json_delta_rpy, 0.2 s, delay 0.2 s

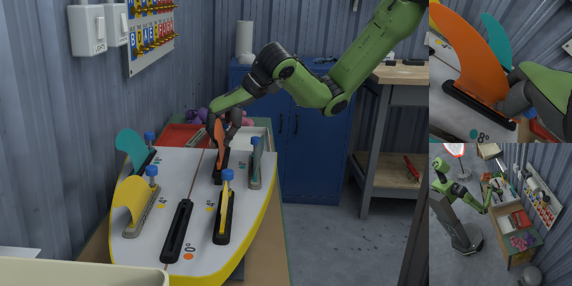R 490 -357 162, 2 -6 -100, 75 -66 6, 0, tips 16 39 123, 25 55 126, 7 53 125, -10 42 56. Base. Camera 999 312 485, -55 -75 -36, -81 58 1

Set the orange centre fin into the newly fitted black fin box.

{"arm": {"position": {"x": 3.1, "y": -9.5, "z": 20.3}, "rotation": {"roll": -0.7, "pitch": -0.1, "yaw": -2.3}}}
